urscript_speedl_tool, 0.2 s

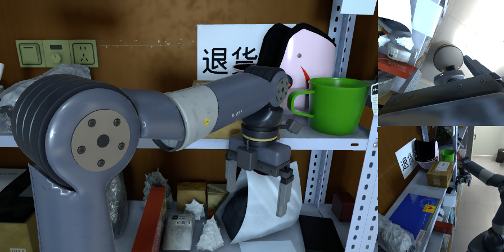R 130 326 506, 0 100 0, 68 0 -73, 110. Camera 1541, 0 33 94, 100 1 0

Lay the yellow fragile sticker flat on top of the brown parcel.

speedl(in_tool([-0.003, 0.002, 0.002, 0.00, 0.00, 0.00]), a=5)
rq_move(13)
